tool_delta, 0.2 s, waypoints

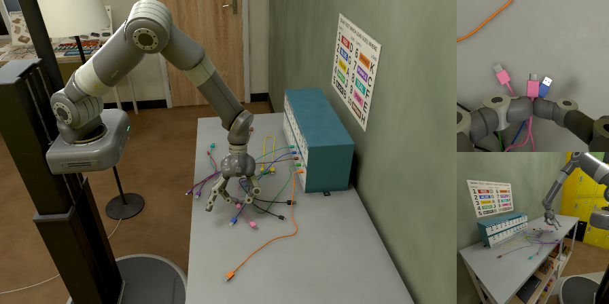R -10 809 904, -4 95 -32, -100 -2 5, 0, tips 0 -12 159, 30 95 176, 0 8 161, -30 95 176. Base. Camera 893, -3 55 83, 100 5 0

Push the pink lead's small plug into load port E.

R463490476505505483500t500514491i500500500m500477484r500500500 B500500500
